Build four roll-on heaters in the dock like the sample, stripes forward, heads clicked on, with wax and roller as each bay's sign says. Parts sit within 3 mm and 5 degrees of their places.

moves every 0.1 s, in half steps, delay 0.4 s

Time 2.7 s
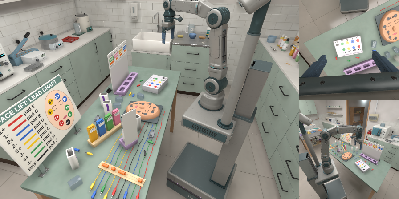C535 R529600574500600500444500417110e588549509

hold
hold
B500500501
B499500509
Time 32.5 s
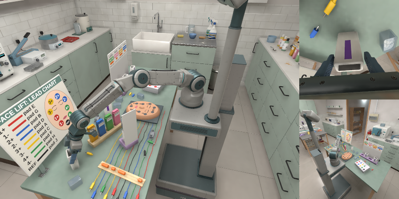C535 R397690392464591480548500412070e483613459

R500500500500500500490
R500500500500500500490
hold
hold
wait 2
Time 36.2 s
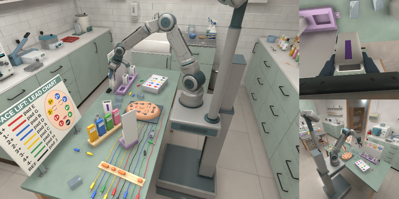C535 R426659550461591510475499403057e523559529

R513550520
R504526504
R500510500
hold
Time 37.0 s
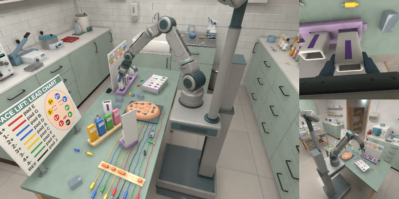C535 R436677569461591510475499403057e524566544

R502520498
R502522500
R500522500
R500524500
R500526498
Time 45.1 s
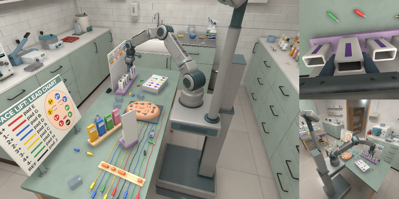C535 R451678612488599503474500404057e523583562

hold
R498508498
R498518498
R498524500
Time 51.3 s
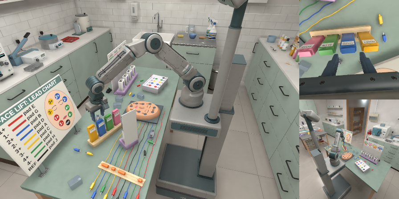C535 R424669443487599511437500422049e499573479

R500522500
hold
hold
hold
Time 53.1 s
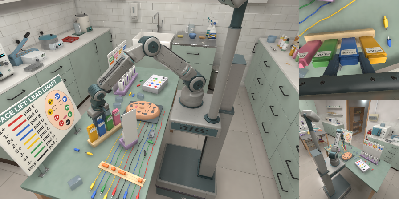C535 R425679442487599511437500422045e497576477

R488474574512492518500
R501476610510488516500
R516474630508486510500
R528472635504486504500e550450573
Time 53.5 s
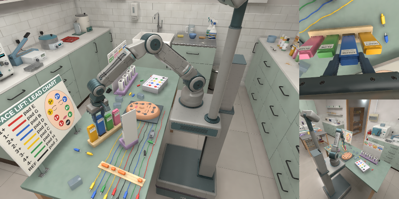C535 R424671444484598513438500422045e500573478

R536472635500488498500
R540472635498490496500
R542472635498490494500
R542472633496490492500
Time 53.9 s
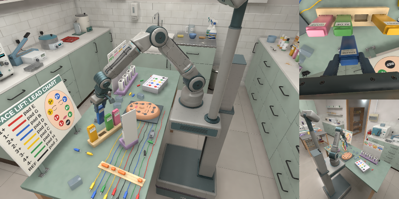C535 R423666463473595518444499417045e507564485

R542472633496490490500
R540472633496492490500
R540470633496492490500
R538470633496492490500
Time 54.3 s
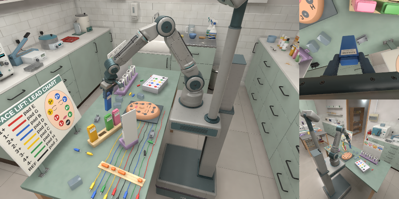C535 R430660490473595515451500413045e518556500

R538470635496492490500
R534472635496492490500e521504553
R532472635496492490500e516508556
R530474637498494492500e508512556
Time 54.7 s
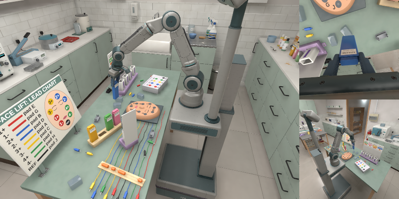C535 R438655517479597510456500410045e527552511

R526476637498494494500
R524478637498494494500
R522480639498494496500
R518482642500494498500
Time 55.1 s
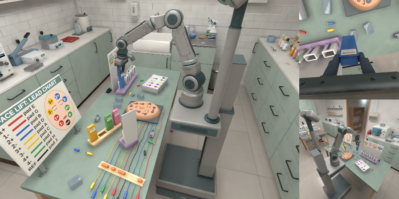C535 R445649544485599506461499408045e531553521

R516486642
R514490642502496500500
R510496642502494502500
R510502642502494504500
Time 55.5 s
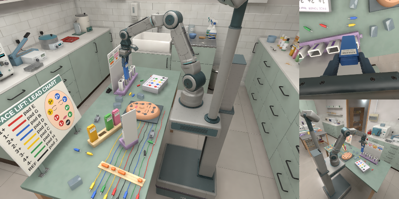C535 R449645572489599503465499406045e531557533

R510510640502494504500
R512516630502494506500
R509518614502494506500
R508516586502496506500
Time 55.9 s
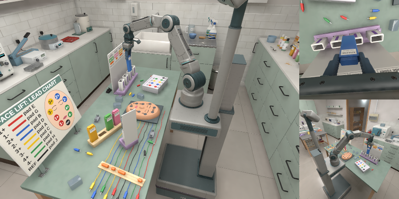C535 R452642600488599503469499405045e528566547

R506512558502498504500
R503506528
hold
hold
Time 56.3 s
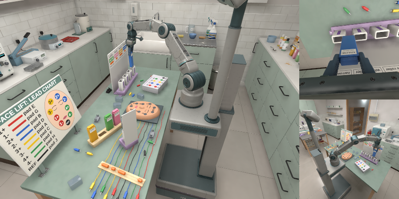C535 R454645627485599503473499404045e525581562

R500498498
hold
R500504500
R500512500
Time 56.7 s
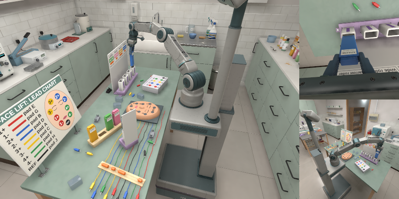C535 R455647634483599504474499403045e523588566

R500518500
R500520500
R500522498
R500526498500498500500
R500534500
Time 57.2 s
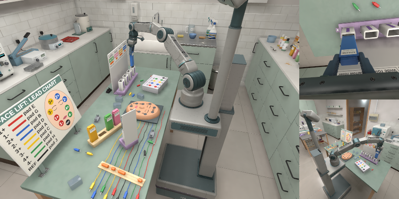C535 R455648634483599504474499403045e523588566

R502548500
R502558500
R500560500e504516514
R500558500
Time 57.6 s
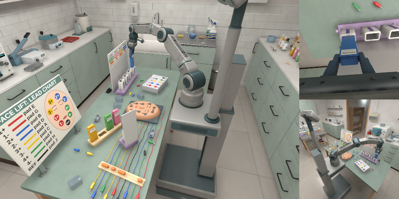C535 R455653634483598504474499403045e524588567

R500554500
R500546500
R500532500
R502518500
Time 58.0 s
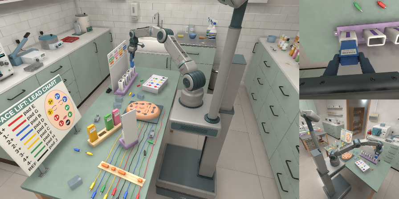C535 R455664634483599503475499403045e524590568

hold
hold
hold
R500500500500500500510
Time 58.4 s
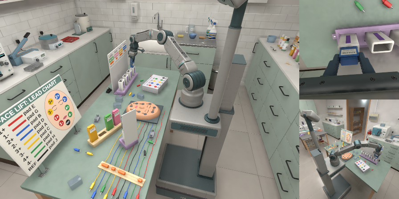C535 R455673634483599503475499403045e524593570

hold
hold
hold
hold
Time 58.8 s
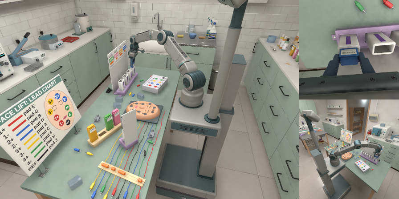C535 R455674634483598503475499403045e524593570

hold
R500478500
R500460498
R500450492
R502458482500502500500
R499462456
R496462424500504500500
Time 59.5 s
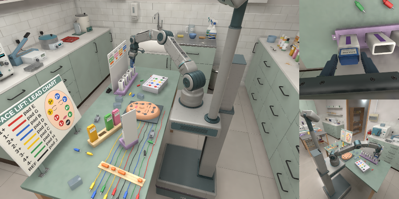C535 R455673634483599503475499403055e524593570

R489464392500506500500
R485470374500508500500
R480478364500508500500
R480480360500508500500
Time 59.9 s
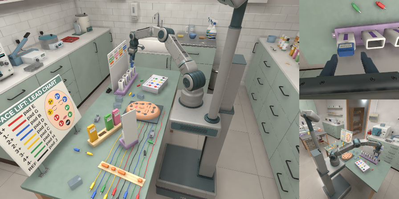C535 R455664631483598504474499403055e525587567

R478484361498508500500
R476488361498508500500
R474490363498508500500
R472490361500508498500
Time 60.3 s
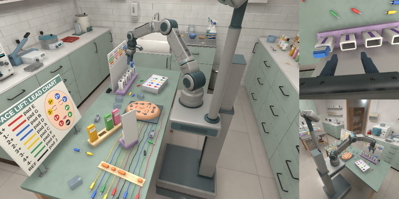C535 R452658607483598505469500405055e528570553

R472492363500508498500
R472496363500508500500e496480442
R472496363500508500500e497484446
R472498363500508500500
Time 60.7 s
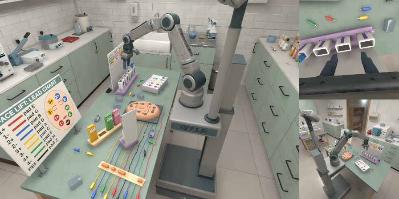C535 R448656579483598506464499407055e528560537

R472498361500508500500
R472500363498510500500
R470500363498510500500
R470502363500508500500
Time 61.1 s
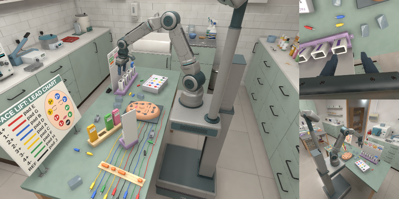C535 R443654551484598507458500409055e527556525

R468504361500508500500
R470504363500508500500
R470506363500508500500
R468508365500508500500
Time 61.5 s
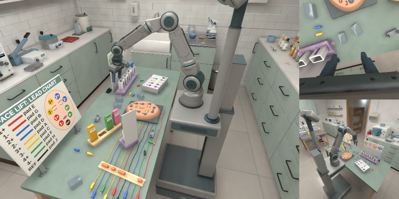C535 R437654523485598508452500412055e524554514

R468508363498508500500
R468510363498508500500
R468512363500508502500
R466516363500508502500e448544439
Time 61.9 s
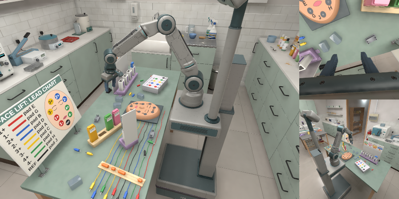C535 R432655496485598509448500415055e518557503

R464520365500508500500
R462524371500508500500
R465528381500506500500
R467532395500506502500
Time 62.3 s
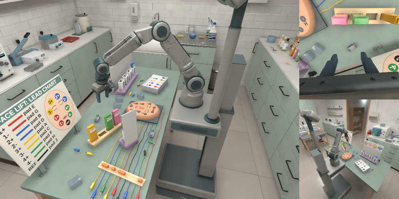C535 R425657468486599510443500418055e509563492

R472534429
R479530459
R490518484
R496506494498500500500
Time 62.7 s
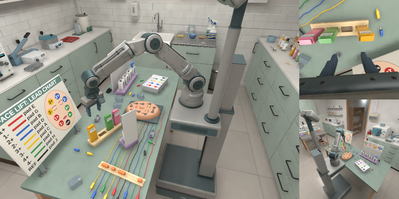C535 R418662442487599511438501421055e498575478

hold
hold
hold
R504516502
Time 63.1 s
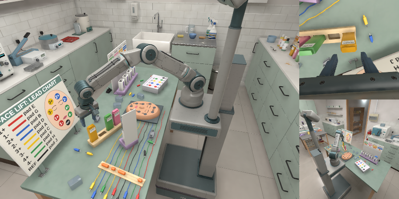C535 R414668431487598512437501423055e493584470

R506534502
R506544502
R502540498
R502534500
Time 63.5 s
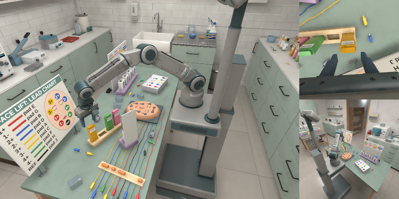C535 R414668431487599511437500423055e493584470

R500528500
R500516502
hold
hold
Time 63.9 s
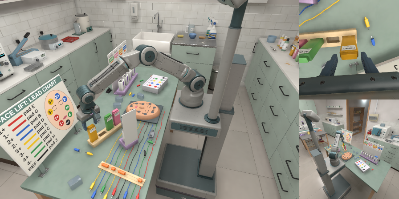C535 R415675431487599511437500423055e492586470

hold
R500500500500500500460
R500500500500500500460
R500500500500500500460
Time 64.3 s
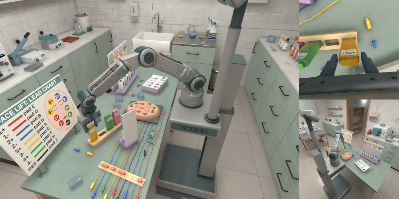C535 R415679431487599511437500423055e491587469

R500500500500500500490
R500500500500500500490
R500500500500500500490
hold
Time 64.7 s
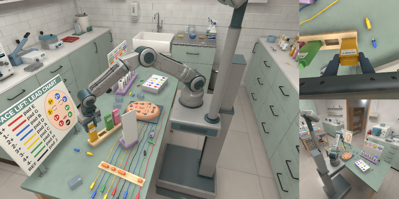C535 R415679431487599511437500423045e491587469

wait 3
R500480500
R500458502
R504446504
R508448512
R511444532500498500500
R514436558500496500500
R513434592500494500500e532442563
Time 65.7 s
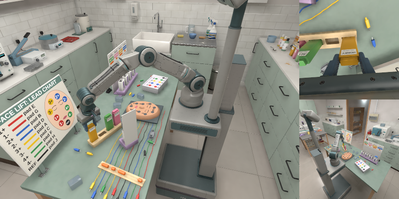C535 R415675431487599511437500423045e492586469

R509438614500494500500e532444573
R505446628500492500500e534450575
R506452630500492500500e536456571
R508460632500492500500
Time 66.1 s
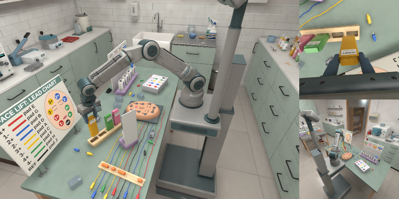C535 R417664437486598511438500422045e496578474

R508464636500492500500
R510468638502492498500
R512470636502490500500
R514476634500490500500
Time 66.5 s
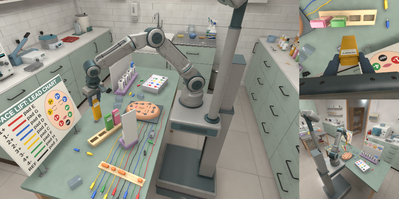C535 R418653461485598510442500419045e503567489

R516478636500490500500
R518480638500492498500
R520480638502492500500
R524482635502492500500
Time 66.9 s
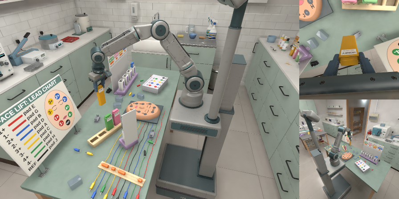C535 R420647488485598509447500415045e510561501

R526484635502490500500e526496555
R528486635500490500500
R530490637500492500500
R534492635500492500500
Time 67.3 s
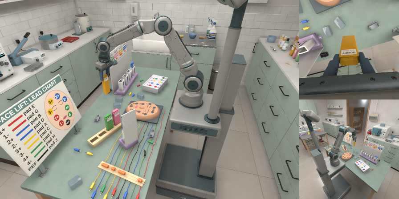C535 R423642515485598508453500412045e516559511

R536492633500490500500
R538496633500490500500
R540498633500490500500
R544500631502492500500
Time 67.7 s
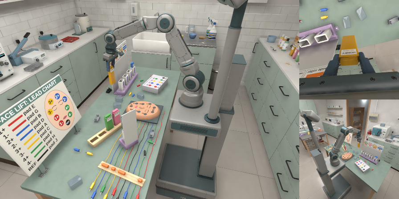C535 R428640543484598507459500409045e521558522

R546502631502492500500
R548508631502492500500
R548514629500490500500
R545520617500492500500
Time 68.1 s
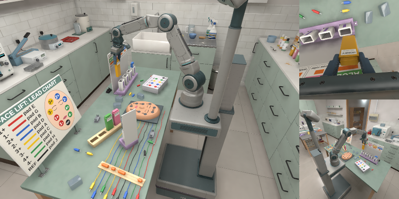C535 R435639570483598506465500406045e524560533

R539526599500494500500
R524528569502496500500
R509528544
R501518520
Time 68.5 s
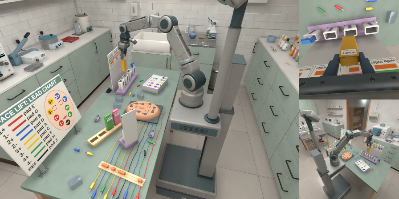C535 R444641596483598505471500404045e526566544

R500506506500500500500
hold
hold
hold
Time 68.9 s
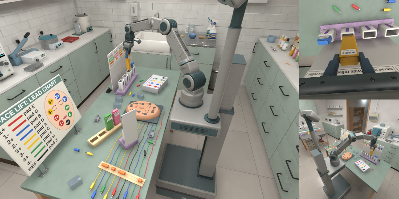C535 R449646612483598505474500403045e526572553

R498508498
R496518498e500508510
R496524498
R498522500500498500500
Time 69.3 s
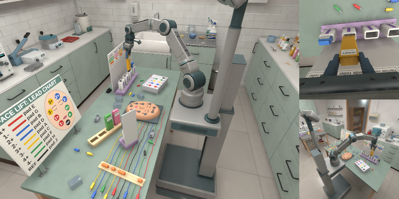C535 R449647613483598505474500403045e526572554

R502522500
R502528498
R500542500
R500554500
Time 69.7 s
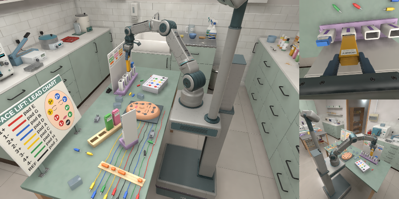C535 R449651612483598505474500403045e526574555

R500560500
R500558500
R500556500
R500552502
